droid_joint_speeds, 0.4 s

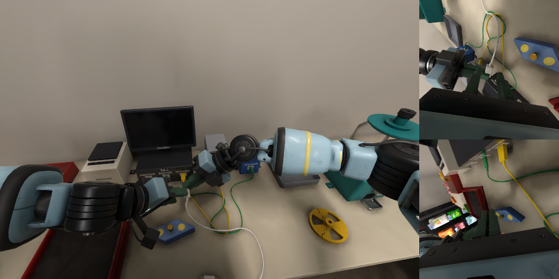R joints 97 32 -94 97 -68 39 47, 474 23 130, -3 77 -64, 2 -64 -77, 3. L joints 111 44 -109 133 -141 45 -56, 425 49 155, 47 -56 -68, -2 76 -64, 34. Torso joints 476. Base. Camera 151 -9 559, 78 -8 -62, -10 -99 0

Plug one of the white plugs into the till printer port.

[0.00, 0.00, 0.00, 0.00, 0.00, 0.00, 0.00, 1.00, -0.05, -0.10, 0.01, -0.08, -0.02, 0.04, 0.04, 0.69, 0.000, 0.000, 0.000, 0.000]
